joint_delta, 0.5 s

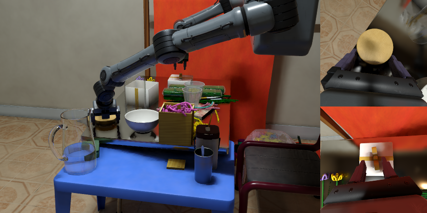R joints 81 71 -107 81 -65 -33 3, 449 -659 604, 8 -55 -83, -99 -15 0, 46. L joints 73 1 -121 31 -24 29 -105, 677 13 521, 21 -51 -84, -92 -38 0, 93. Torso joints 169. Base. Camera 172 1297 1105, 19 -92 -36, -98 -20 -1

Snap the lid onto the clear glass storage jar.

R500500500500500500500500 L509510505522496491500490 B500500500
